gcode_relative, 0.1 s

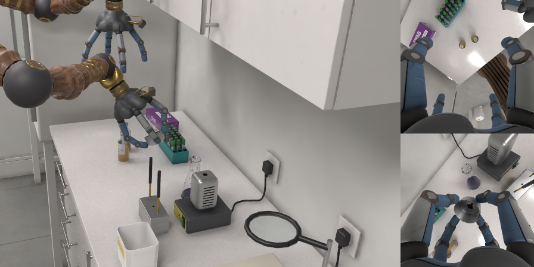R 745 -319 203, 53 -25 -81, -84 2 -55, 61, tips 0 -40 179, 41 0 179, 0 41 179, -40 0 178. L 692 -22 380, 0 0 -100, 0 -100 0, 195, tips 0 110 179, 110 0 179, 0 -110 179, -110 0 179. Camera 278 -1676 904, 38 82 -43, 92 -40 6

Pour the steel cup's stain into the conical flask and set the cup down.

T1 G91 G1 X-16.6 Y14.8 Z-3.8 A2.7 B1.3 C-1.2 S46.1
